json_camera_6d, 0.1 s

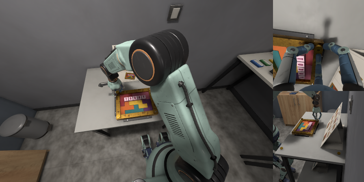R -150 5 706, -1 53 85, 24 -82 52, 30, tips 0 -23 146, 20 12 146, -20 11 146. Base. Camera 656, 0 -53 -85
{"arm": {"position": [-0.150, 0.005, 0.706], "rotation": [-0.970, -0.213, 0.121, 0.244, -0.821, 0.515], "gripper": 0.030, "thumb": [0.000, -0.023, 0.146], "index": [0.020, 0.012, 0.146], "middle": [-0.020, 0.011, 0.146]}, "base": [0.000, 0.000, 0.000]}

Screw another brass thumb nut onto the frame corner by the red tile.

{"arm": {"position": [-0.149, 0.005, 0.706], "rotation": [-0.965, 0.216, -0.147, -0.261, -0.823, 0.505], "gripper": 0.030, "thumb": [0.000, -0.023, 0.146], "index": [0.019, 0.012, 0.146], "middle": [-0.019, 0.011, 0.146]}, "base": [0.000, 0.000, 0.000]}
